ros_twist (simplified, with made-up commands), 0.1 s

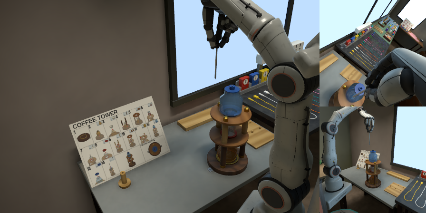R 426 -193 599, 2 0 -100, -18 -98 0, 7, tips 22 51 177, 34 78 178, 9 81 178, -15 61 80, -31 59 72. Base. Camera -84 663 935, 59 -62 -52, -75 -66 -7

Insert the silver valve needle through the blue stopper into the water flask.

twist: {linear: {x: -0.113, y: -0.150, z: -0.007}, angular: {x: 0.00, y: 0.00, z: 0.00}}
gripper: {position: 0.000}
thumb: {thumb_x: 0.000, thumb_y: 0.000, thumb_z: 0.000}
index: {index_x: 0.000, index_y: 0.000, index_z: 0.000}
middle: {middle_x: 0.000, middle_y: 0.000, middle_z: 0.000}
ring: {ring_x: 0.000, ring_y: 0.000, ring_z: 0.000}
little: {little_x: 0.000, little_y: 0.000, little_z: 0.000}
cmd_vel: {linear: {x: 0.000, y: 0.000}, angular: {z: 0.00}}
